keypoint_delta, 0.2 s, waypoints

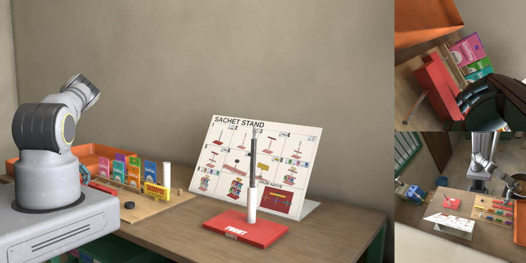R -402 443 1281, 34 94 -3, 63 -21 74, 22, tips 13 23 104, 18 57 105, 4 58 105. Base. Camera 481, 0 19 98, 100 -1 0

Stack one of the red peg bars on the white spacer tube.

R512469496508498510488505486t501517495i499489497m500494498 B500500500
